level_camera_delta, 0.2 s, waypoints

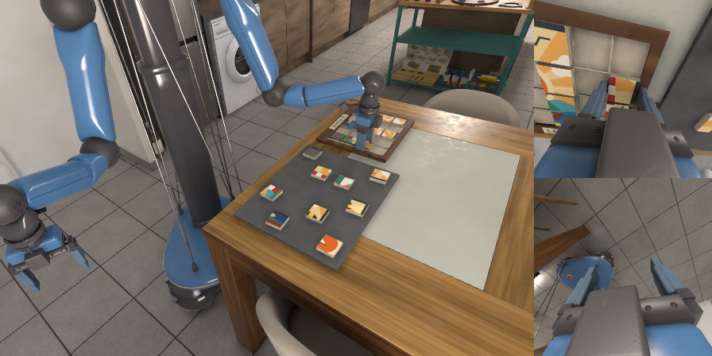R -522 597 421, 0 100 0, -87 0 -49, 94. L 300 663 965, 0 100 0, -60 0 -80, 56. Base. Camera 1452, -5 64 77, 100 8 0

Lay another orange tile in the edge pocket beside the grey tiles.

R500500500 L500500500500500500510 B500500500
